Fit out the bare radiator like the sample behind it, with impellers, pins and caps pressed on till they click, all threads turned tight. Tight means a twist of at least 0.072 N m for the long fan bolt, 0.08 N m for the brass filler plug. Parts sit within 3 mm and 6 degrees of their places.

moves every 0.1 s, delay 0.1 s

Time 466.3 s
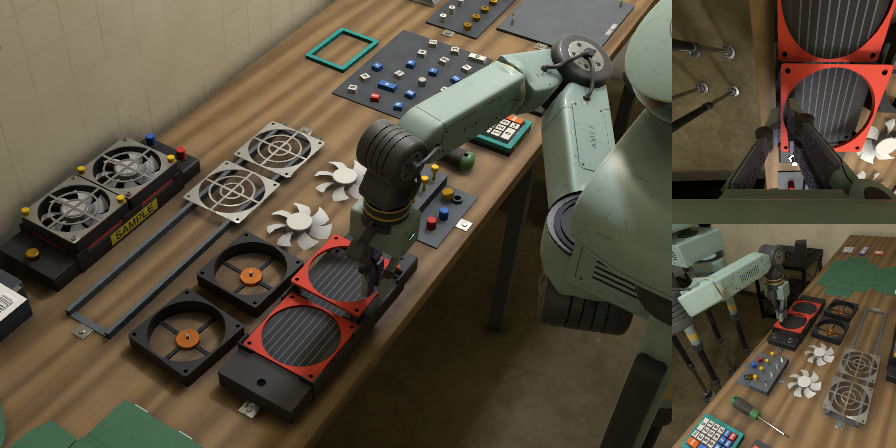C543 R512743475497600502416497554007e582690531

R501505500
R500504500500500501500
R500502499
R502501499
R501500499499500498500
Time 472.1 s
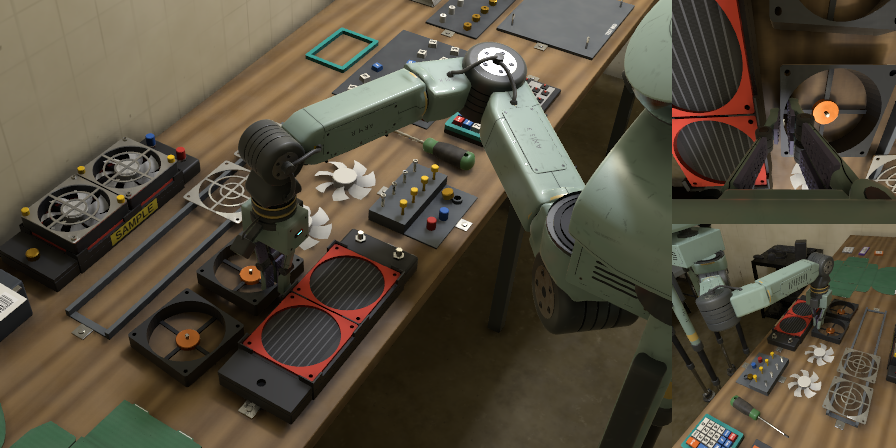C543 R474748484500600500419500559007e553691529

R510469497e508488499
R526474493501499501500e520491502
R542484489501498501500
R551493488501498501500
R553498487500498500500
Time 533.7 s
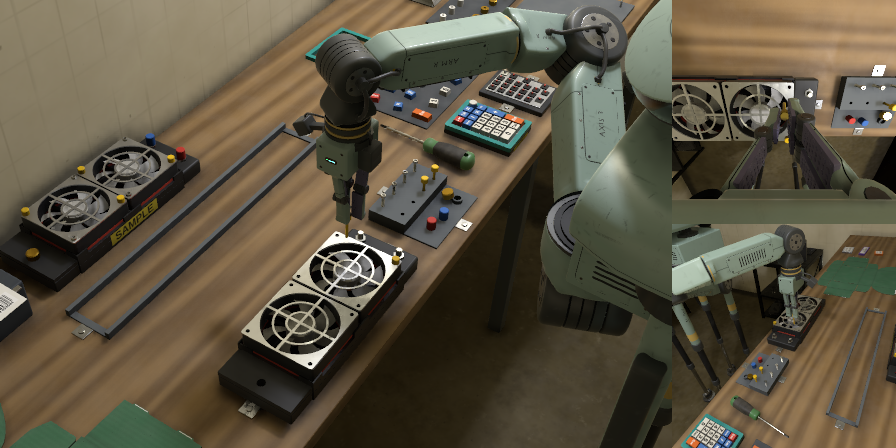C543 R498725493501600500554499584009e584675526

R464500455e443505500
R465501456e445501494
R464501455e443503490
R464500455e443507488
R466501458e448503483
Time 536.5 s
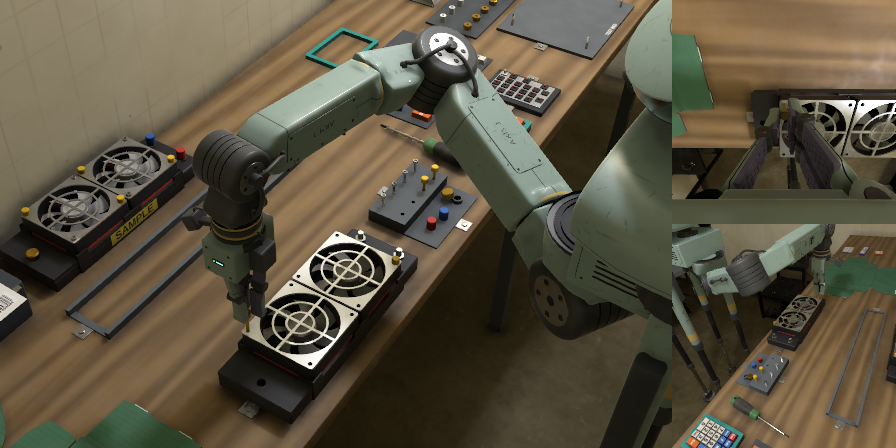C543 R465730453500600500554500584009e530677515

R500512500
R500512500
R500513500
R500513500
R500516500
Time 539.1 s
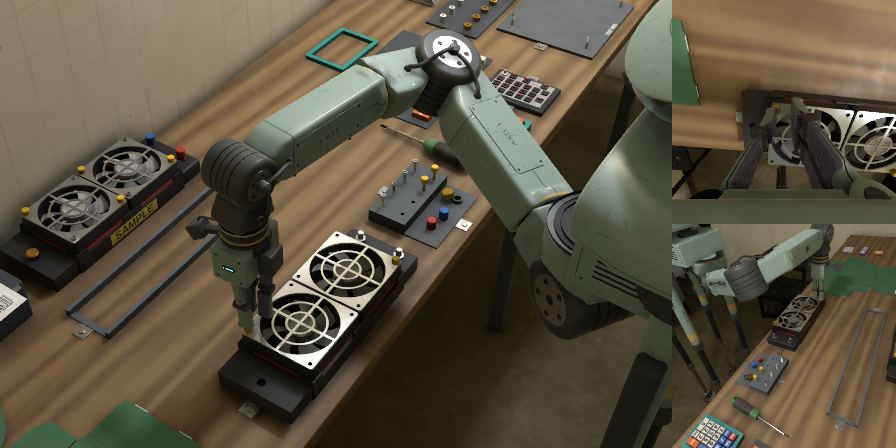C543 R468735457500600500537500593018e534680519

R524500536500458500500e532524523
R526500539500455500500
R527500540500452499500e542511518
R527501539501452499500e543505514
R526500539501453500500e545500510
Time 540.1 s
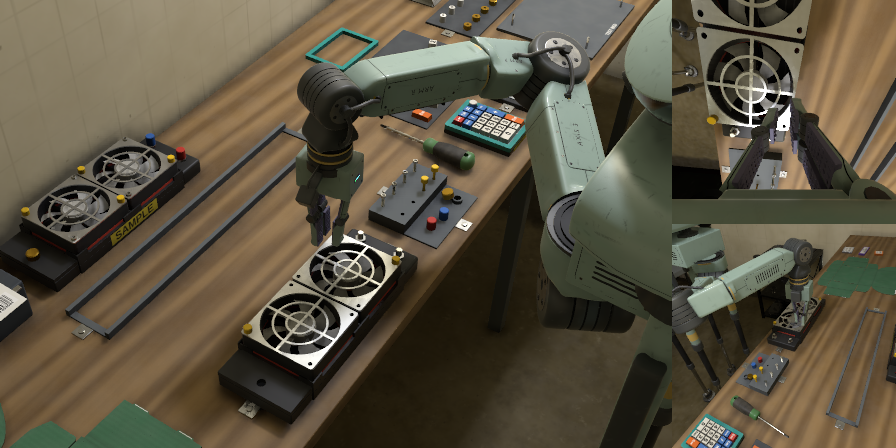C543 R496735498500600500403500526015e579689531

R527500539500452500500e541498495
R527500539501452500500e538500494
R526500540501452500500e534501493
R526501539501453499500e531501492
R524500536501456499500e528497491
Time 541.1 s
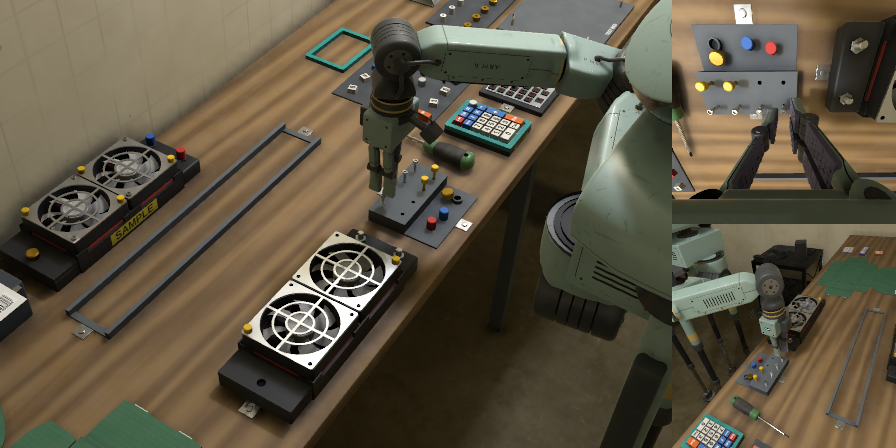C543 R517739528500600500446500416015e606691526

hold
hold
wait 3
R500504499
R500508499
R500510499
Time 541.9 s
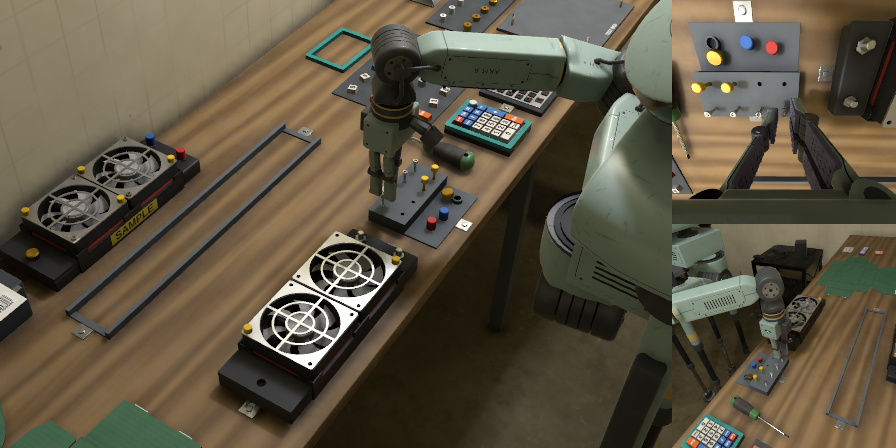C543 R517741528500600500446500416015e607692526

R500508500
R500505500
hold
hold
R500500500500500499485
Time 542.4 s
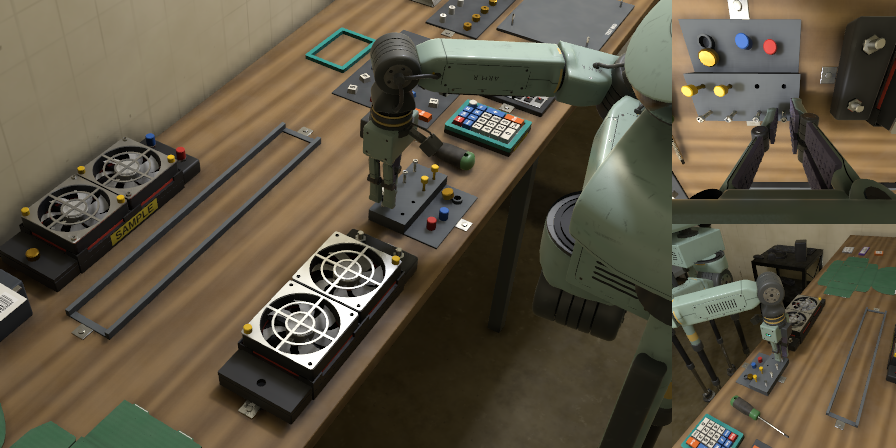C543 R517744528500600500446500416015e607693526

hold
hold
hold
hold
hold
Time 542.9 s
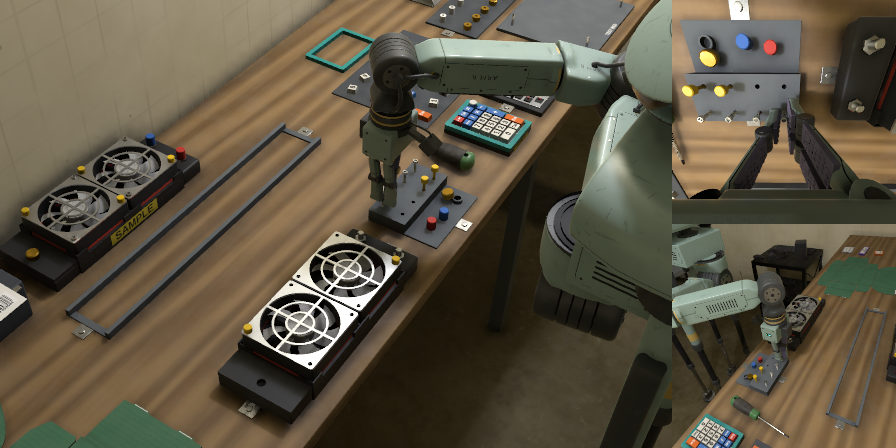C543 R517744528501600500446501416008e606693526

hold
hold
hold
hold
R500488500
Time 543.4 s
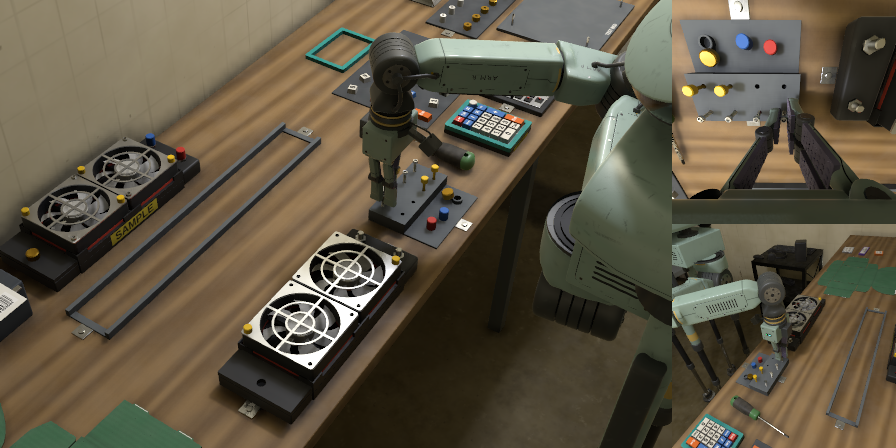C543 R517744528501600500446501416008e606693526

R500476500
R499467499500499500500
R497465495500497500500
R489470484500490500500
R480476472500482500500
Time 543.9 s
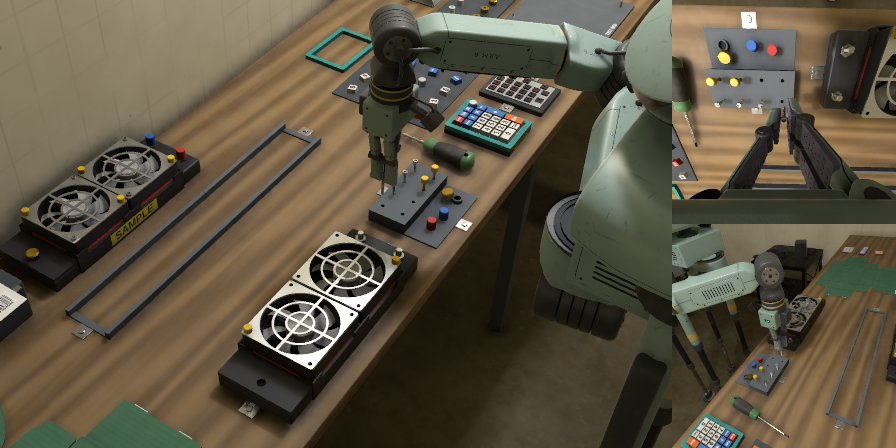C543 R515729525500600500451500413007e603686526

R474488463500477500500
R472497460499475500500
R472501461499476500500
R476501465499479500500e469498505
R482500473500483500500
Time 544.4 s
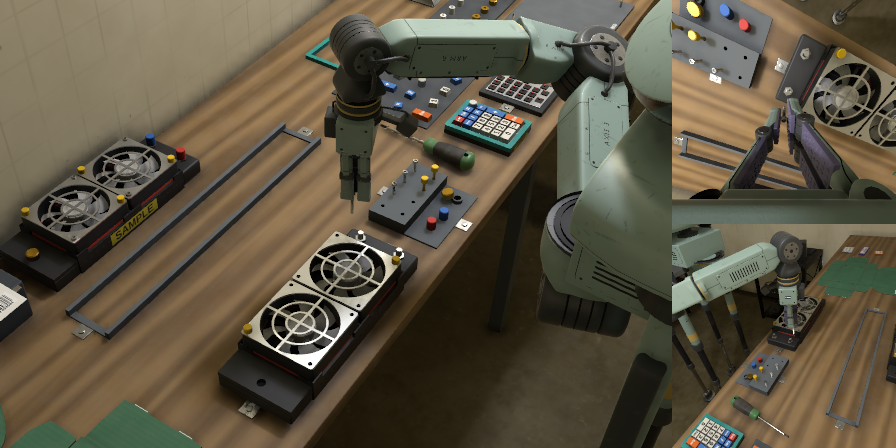C543 R501726506501600500491500400007e586684529

R487500482500488500500
R493502491
R498503497
R501502500500500501500
hold
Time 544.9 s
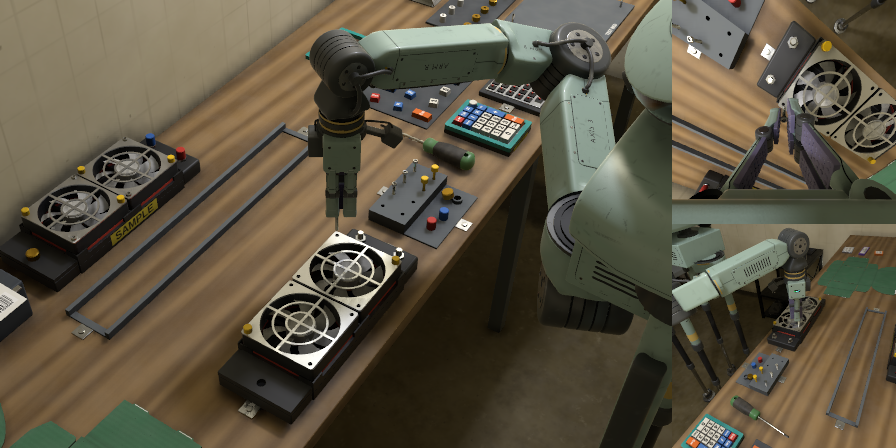C543 R498726501500600500501500400007e581684530

hold
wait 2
R500504501
R500507501
R500507500
R500505500
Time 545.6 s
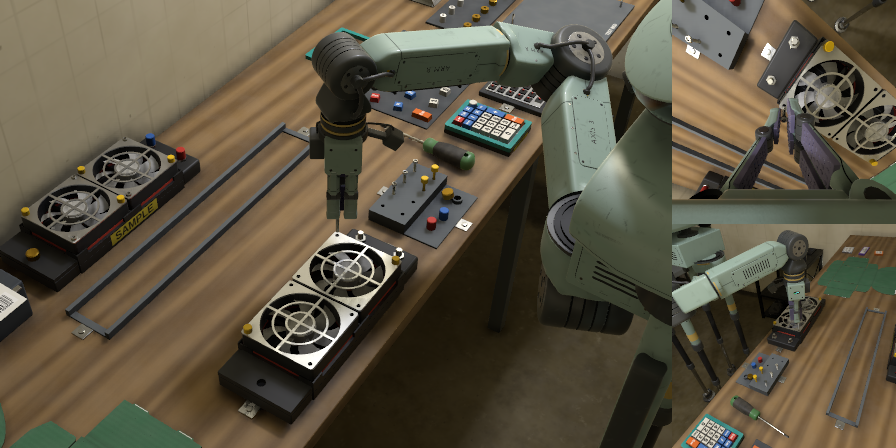C543 R498728501500600500501500400007e582685530

R500504500
R500504500
R500504500
R500505500
hold
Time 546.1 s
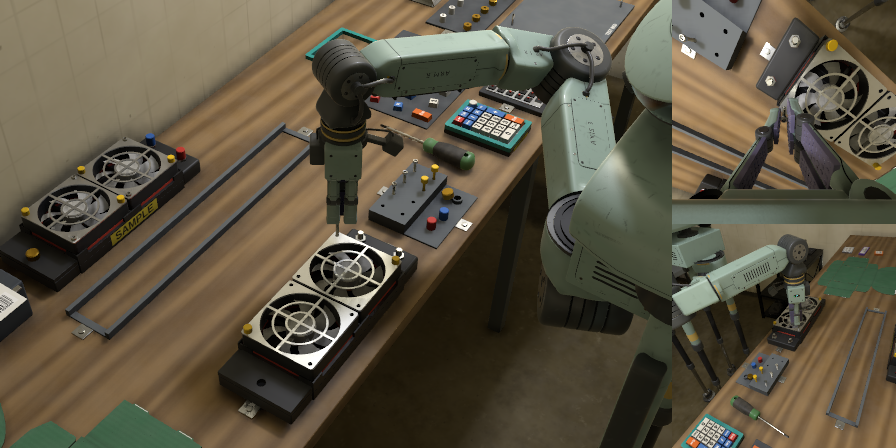C543 R498730501500600500501500400007e582687530

hold
R500500500
hold
R500501500500498500500
R500505501500490500500
R500509501500482500500
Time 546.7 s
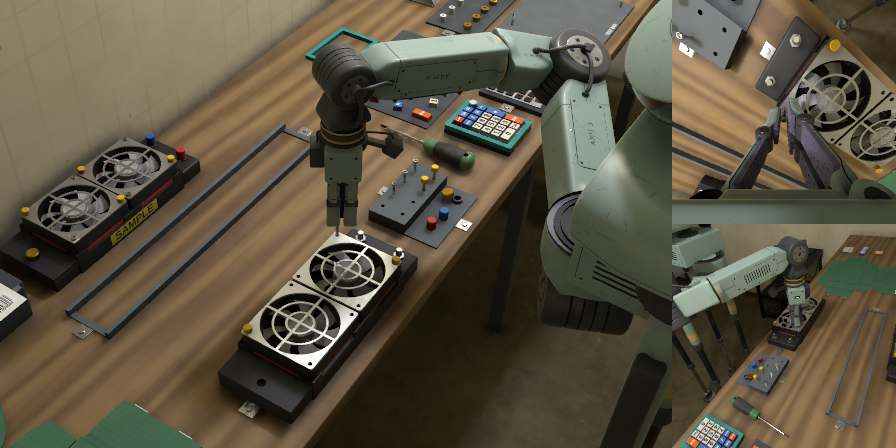C543 R498732501500600500507500400007e582688531

R499512501500486500500
R499512500
R500511500
R500509500500500500500
R500506500
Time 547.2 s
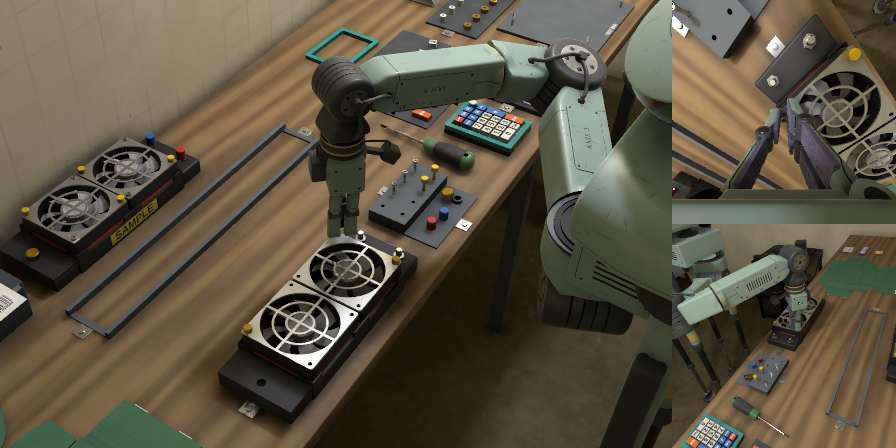C543 R498738501500600500519500402007e581692532

R500504500500504500500
R500502500501525500500
R500501499501547500500e504480495
R499501499501559500500
R499501499500562500500
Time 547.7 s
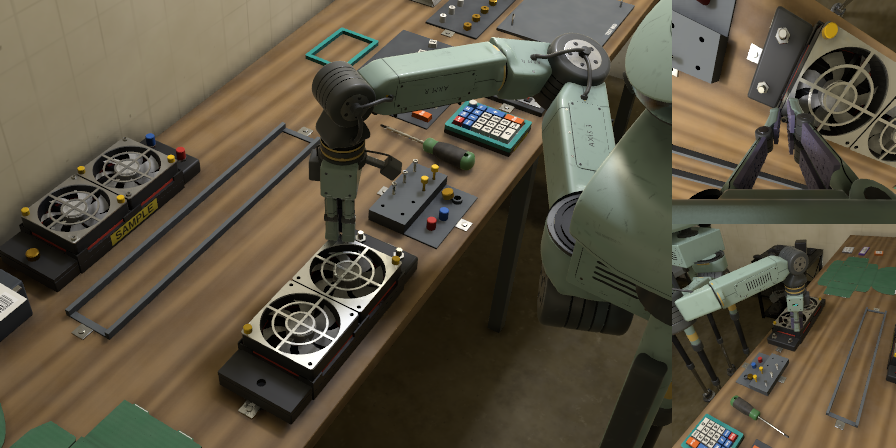C543 R498738500500600500465500406007e582687530

R498501499500563500500
R497501500500564500500e499483494
R497501500500563500500e498490497
R497501501500563500500e496502501
R496501502500563500500
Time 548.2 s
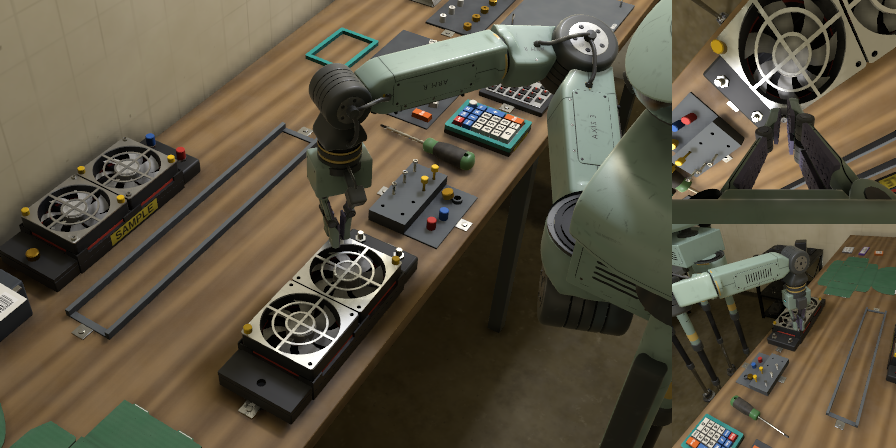C543 R497738499500600500401500490007e582680529

R496501502500563500500e496502501
R497501503500563500500e497498499
R497501504500562500500e498503501
R498501504501563500500e499498499
R498501505501563500500e499503501
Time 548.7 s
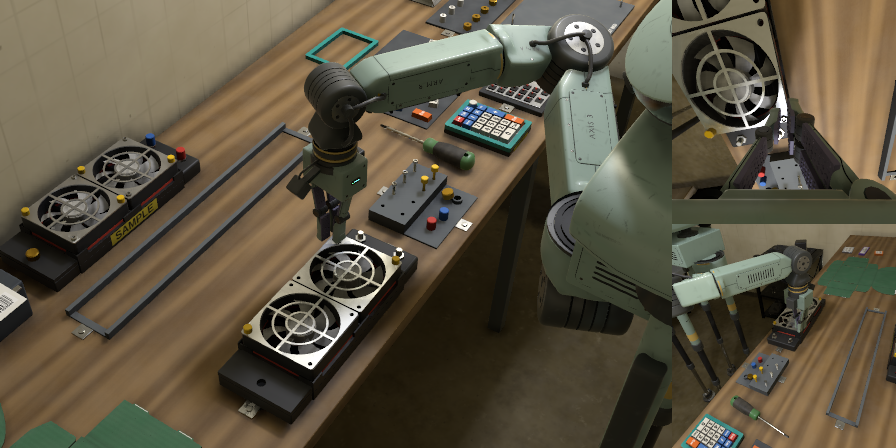C543 R495738500500600500439500579007e581680528

R499501505500562500500e500497499
R499501505500562500500e500502501
R500501505500564500500e501497499
R501501505500562500500e501502500
R502501505501561500500e503498499
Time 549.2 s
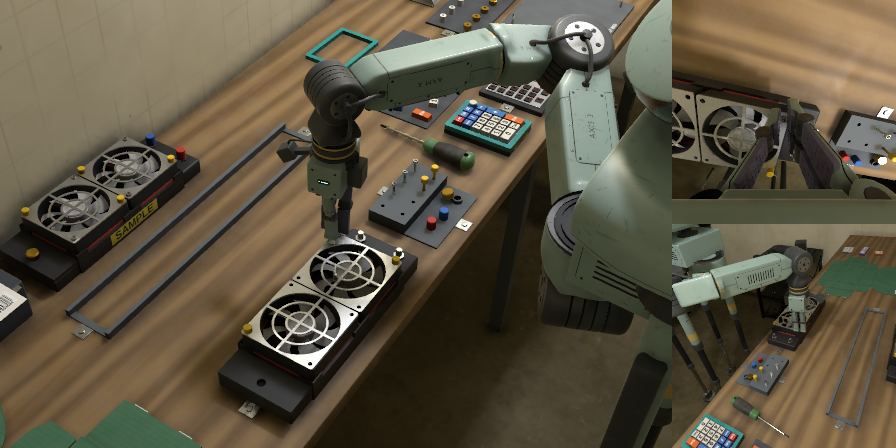C543 R495738501500600499554501584007e581680528

R502501504501562500500e502504501
R503501504500563500500e503497498
R503501503500564500500e503501500
R503501502501563499500e503497499
R503501501501562499500e503502501
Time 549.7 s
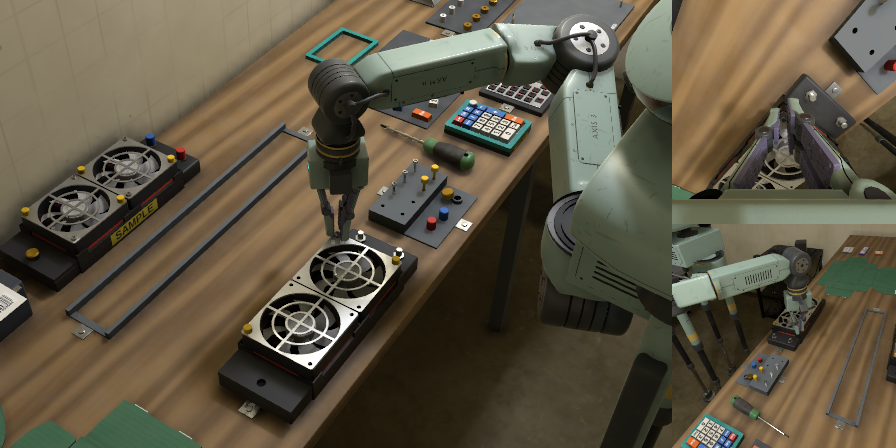C543 R497738502500600500599500490007e583680528

R503501501500563500500e503497498
R502501500500559500500
R501501501501538500500
R500501501501515500500
R500501502500504499500
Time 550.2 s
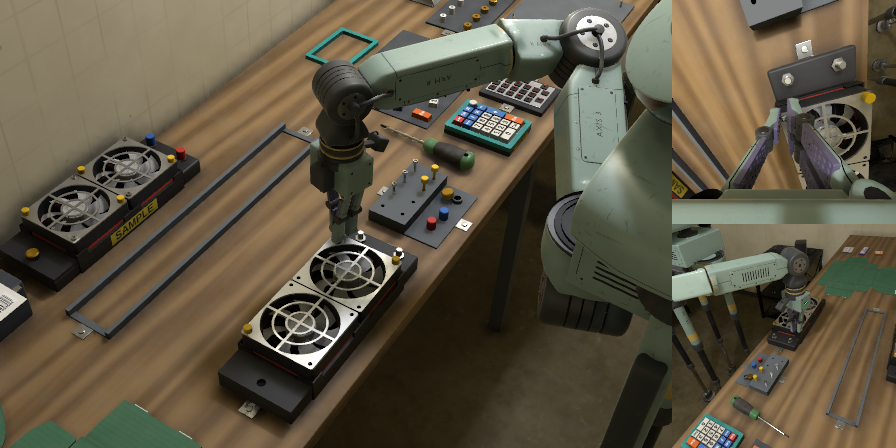C543 R498738502500600500564500423007e585676527

hold
hold
R500501502501500500510
R500501502501500500506
hold
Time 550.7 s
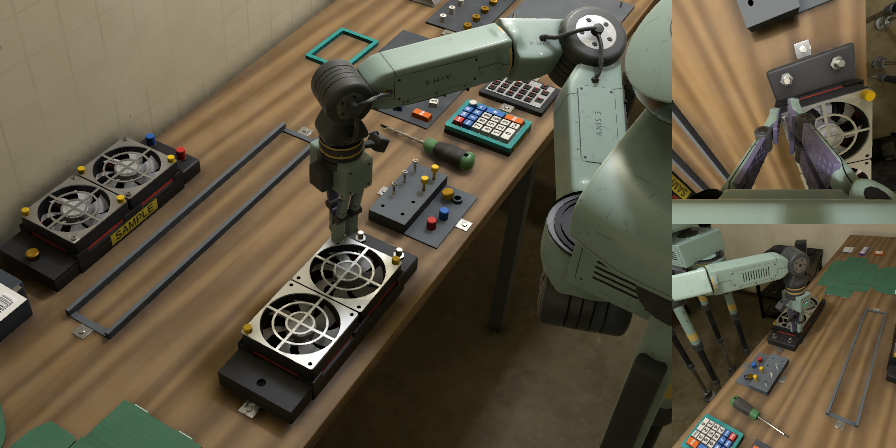C543 R498738502500600500563500422014e584676526

hold
R500500500500496500500
R499499500500476500500
R497499500500453500500e495522509
R497500501500441500500
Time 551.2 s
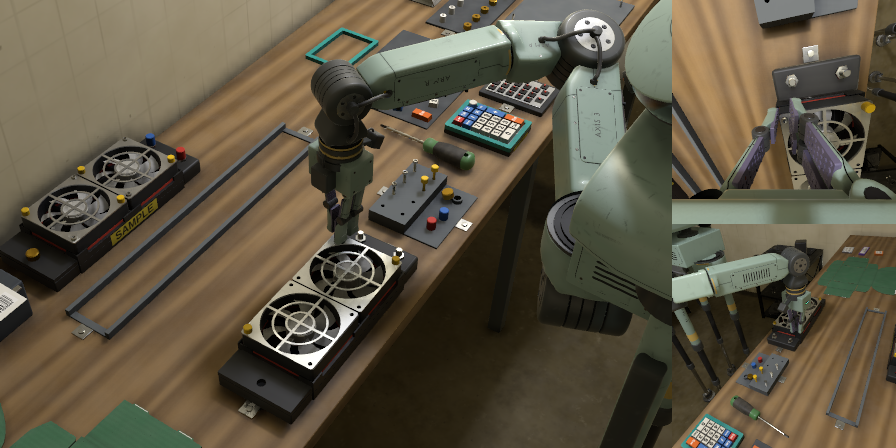C543 R497738502500600500586500448014e583680528

R497500501500439500500
R497500500500439500500
R496500499500438500500
R496501499500438500500
R497500498500437500500e496506502
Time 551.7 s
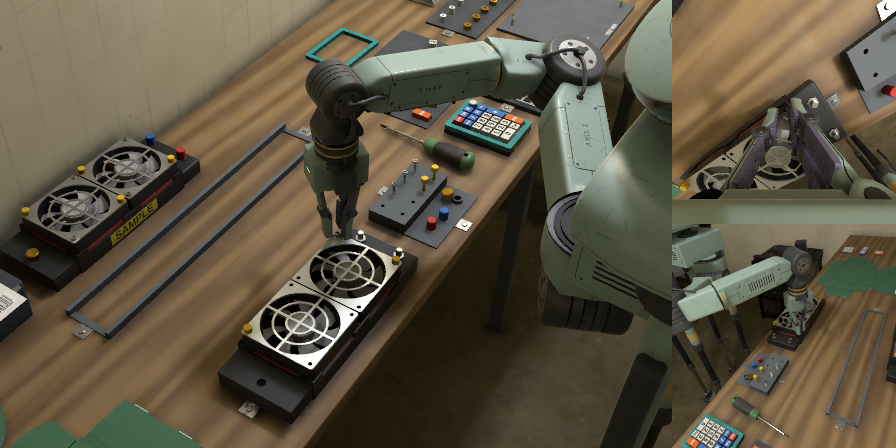C543 R495739502500600500584500554014e580691532

R499500498501439500500
R499500497501439500500e498495499
R499500496500438500500
R500500497500437500500e498501500
R500500497500439500500e500499500
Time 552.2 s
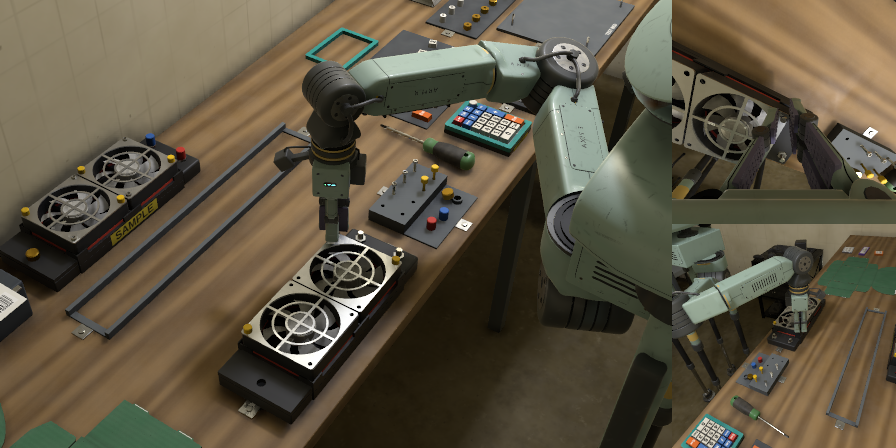C543 R495738500500600500488500599014e578692532

R501500497500439500500
R502500497500439500500e501497499
R502501498500438500500
R503499499500438500500e504496499
R503500499500438500500e504500500
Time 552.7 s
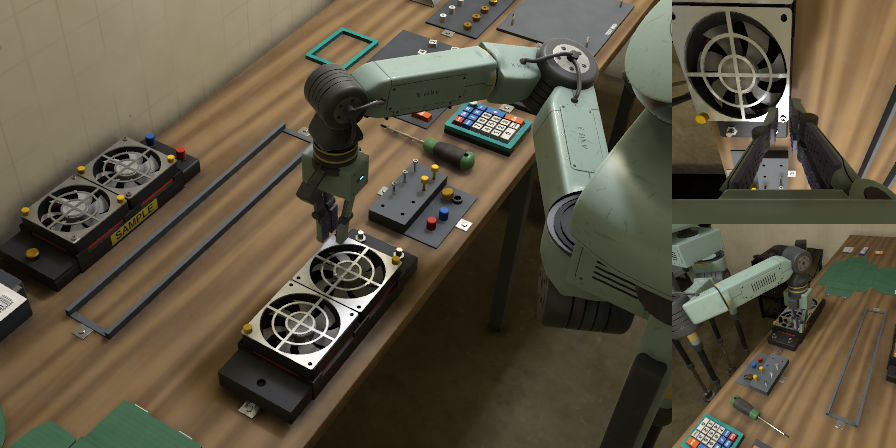C543 R496739499500600500406500533014e579692532

R504500500500438500500e503498499
R503500500500439499500e503499500
R503500501500439500500e503504501
R503500502500441500486e504497499
R502500502500462500500
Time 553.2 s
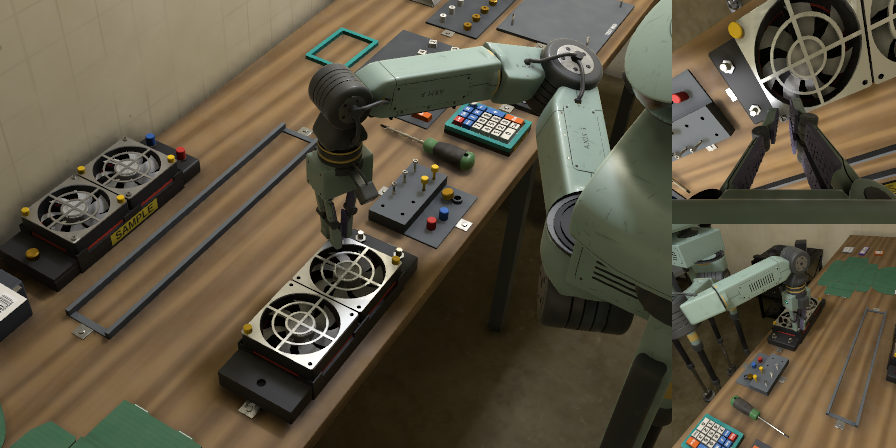C543 R497739500500600500427500431014e581692532

hold
R500500500500498500500
hold
hold
hold
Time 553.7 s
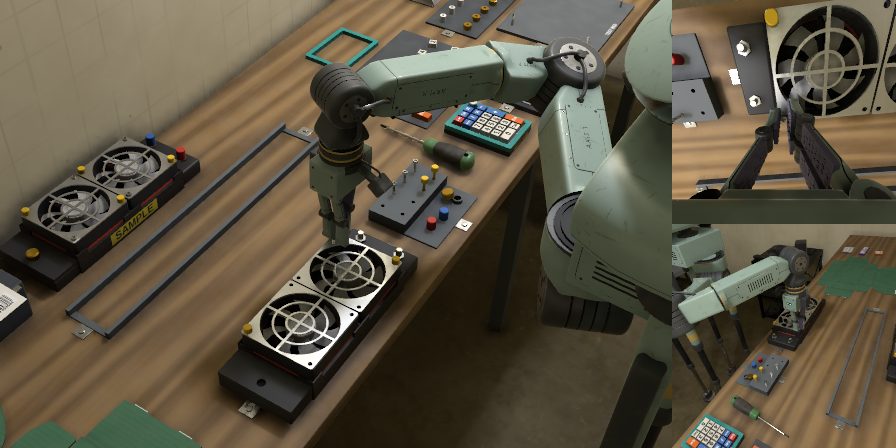C543 R497738500500600500437500422008e581691532

hold
R500500500500504500500
R499500499500525500500
R498500499500548500500
R497500499500560500500e502475493
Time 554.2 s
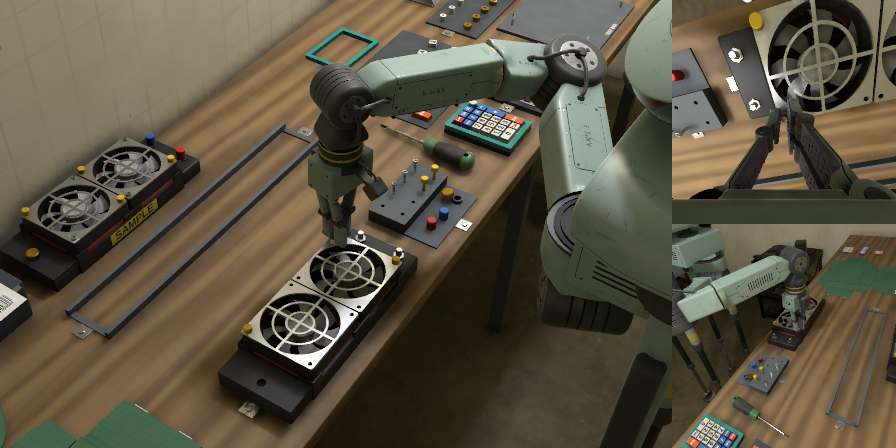C543 R497738499500600500414500449007e581688531

R497500499500561500500
R497500500500561500500e499482494
R496500501500562500500e498491497
R496500501500562500500e497497499
R497500502500562500500e497500500
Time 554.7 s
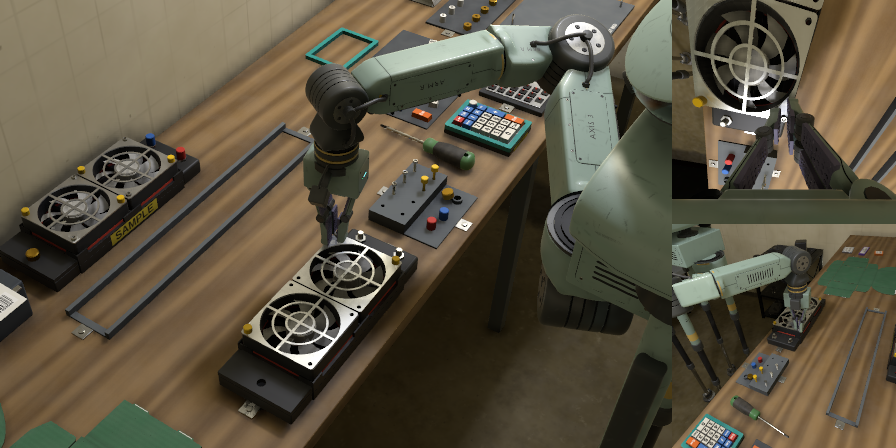C543 R496739499500600500416500554007e581680528

R497500503500562500500e498500500
R498500503500562500500e499500500
R498500503500562500500e500500500
R499500504500561500500e501500500
R499500504501561500500e501499500
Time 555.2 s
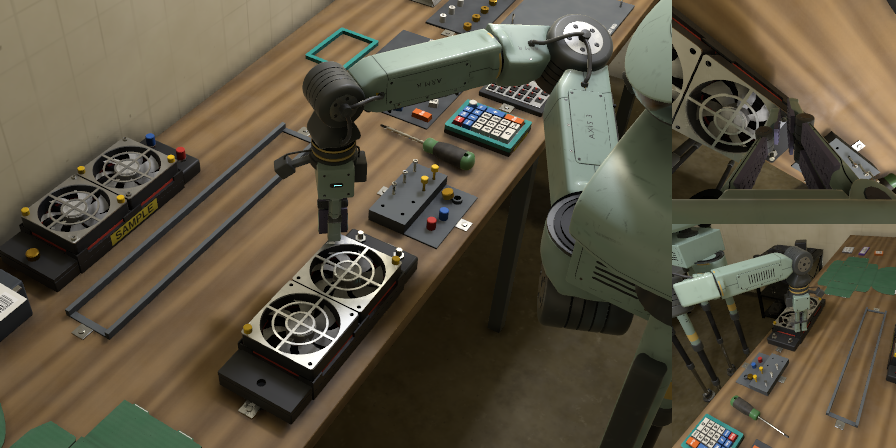C543 R495739501501600499511500599007e581680528

R500500504501562500500e502499500
R501500504501562500500e503502501
R501500503501562500500e503502501
R502500503501562500500e504500500
R502500502501562500500e504498499
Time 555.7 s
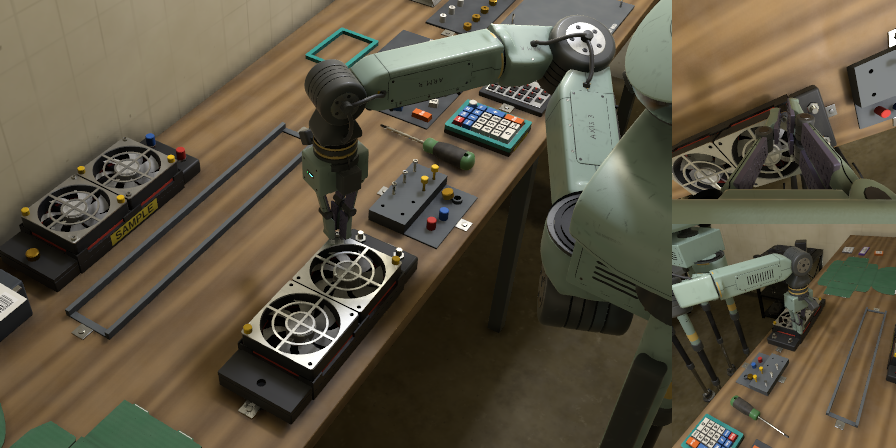C543 R496739502500600499595500532007e582680528

R503500502501561500500e504498499
R503500501501562500500e505499500
R503500500501561500500
R502500500500557500500
R501500500500538500500
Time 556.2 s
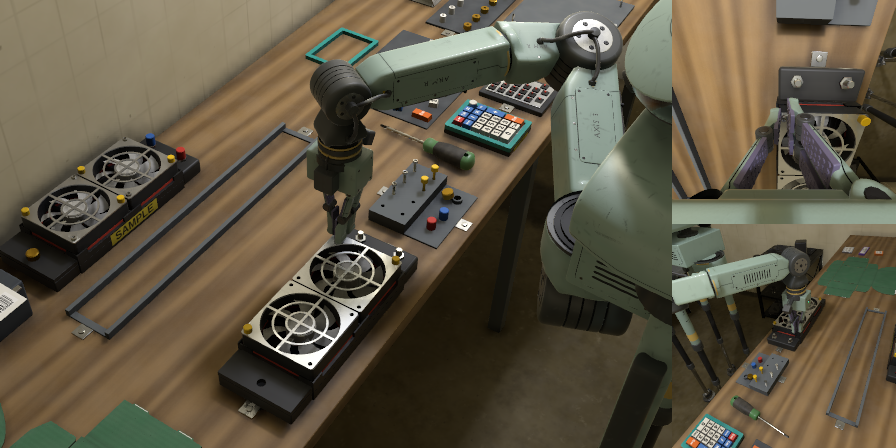C543 R497739502500600499573500431007e584676526

R501500501501515500500
R500500501
hold
R500500501500500500510
R500500501500500500506
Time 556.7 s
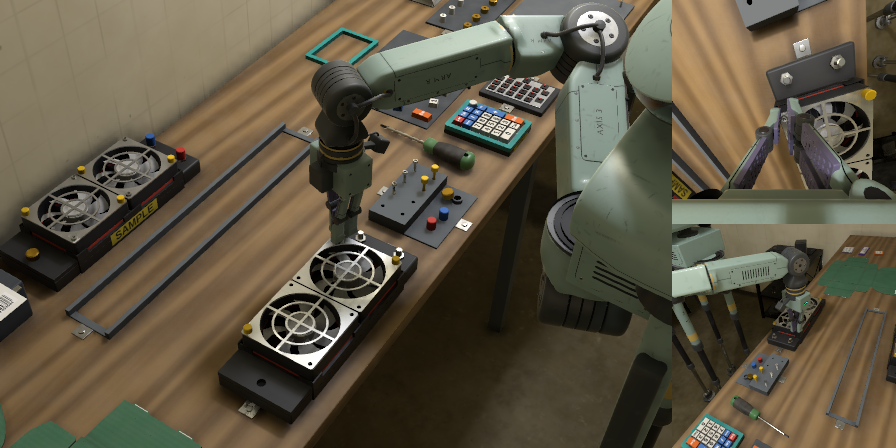C543 R497739501500600500562500422008e585674526

hold
hold
R500500500501495500500
R499500501500475500500e497514506
R498500502500453500500
